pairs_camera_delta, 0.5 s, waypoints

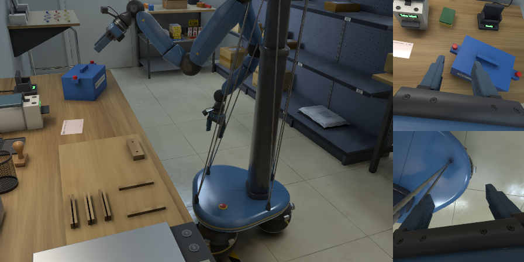R 105 8 2073, -12 90 42, -65 -39 65, 94. L -417 -357 1515, -74 66 16, -21 -45 87, 50. Base. Camera 1465, 2 -89 -45

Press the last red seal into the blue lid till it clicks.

R: position x=+0 y=+0 z=+0 | L: position x=+7 y=-4 z=+1 rotation rx=-0.1 ry=+0.0 rz=-0.3 | base forward=+0 left=+0 turn_left=+0.0
